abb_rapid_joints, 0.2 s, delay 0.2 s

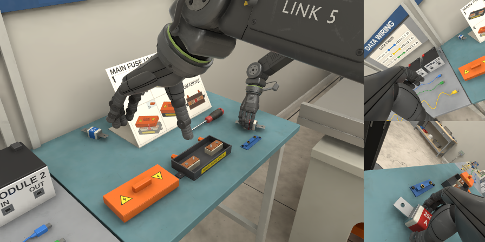R joints 65 58 -111 67 142 -53 -117, 429 -351 22, 0 0 -100, -8 100 0, 41, tips 13 12 105, 17 66 106, 3 66 105, -10 67 102, -23 67 92. L joints 37 111 -23 128 94 -59 33, 399 376 425, 0 0 -100, -100 0 0, 81, tips 13 10 103, 18 -89 104, 3 -90 105, -11 -90 102, -24 -88 86. Torso joints 887. Base. Camera 198 680 648, 40 -76 -51, -89 -46 -1
T_ROB_R: MoveAbsJ [65.4,58.0,-111.4,67.4,142.3,-53.2,-116.8], vmax, fine, tool0;
T_ROB_R: g_MoveTo 41.4;
T_ROB_R: Set_thumb [12.8,12.1,104.8];
T_ROB_R: Set_index [17.4,66.1,105.6];
T_ROB_R: Set_middle [3.5,66.2,105.4];
T_ROB_R: Set_ring [-10.4,66.6,102.3];
T_ROB_R: Set_little [-23.0,67.3,91.6];
T_ROB_L: MoveAbsJ [37.3,111.5,-23.3,128.4,94.1,-59.2,32.8], vmax, fine, tool0;
T_ROB_L: g_MoveTo 80.6;
T_ROB_L: Set_thumb [12.6,10.4,103.3];
T_ROB_L: Set_index [17.7,-89.0,104.3];
T_ROB_L: Set_middle [3.4,-89.5,105.2];
T_ROB_L: Set_ring [-10.6,-90.1,102.1];
T_ROB_L: Set_little [-23.7,-87.9,85.7];
Set_torso [886.7];
Set_base [0.0,0.0,0.0];

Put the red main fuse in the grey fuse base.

T_ROB_R: MoveAbsJ [65.5,58.0,-111.4,67.6,142.2,-53.1,-116.6], vmax, fine, tool0;
T_ROB_R: g_MoveTo 27.2;
T_ROB_R: Set_thumb [12.8,18.7,104.8];
T_ROB_R: Set_index [17.4,57.0,105.6];
T_ROB_R: Set_middle [3.5,58.2,105.3];
T_ROB_R: Set_ring [-10.4,58.7,102.3];
T_ROB_R: Set_little [-23.0,59.3,91.6];
